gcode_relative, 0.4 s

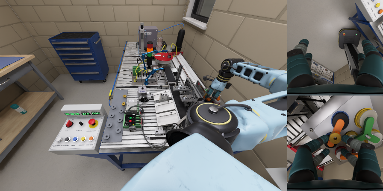R 98 -684 110, 0 0 -100, 20 -98 0, 26, tips 19 -21 131, 19 22 131, -19 21 131, -19 -22 131. L 379 300 304, 0 0 -100, 0 -100 0, 112, tips 19 66 131, 19 -66 131, -19 -66 131, -19 66 131. Base. Head -46 46. Camera 107 -59 570, 49 -50 -72, -72 -70 0

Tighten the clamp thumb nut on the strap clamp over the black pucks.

T1 G91 G1 X0.3 Y-2.3 Z0.1 A0.2 B0.0 C7.7 S22.6
T1 M100 (thumb) 0.0 -1.1 -0.8
T1 M100 (index) 0.0 1.7 -0.8
T1 M100 (middle) 0.0 -2.9 0.5
T1 M100 (ring) 0.0 2.8 0.5
T2 G91 G1 X0.0 Y-0.3 Z0.1
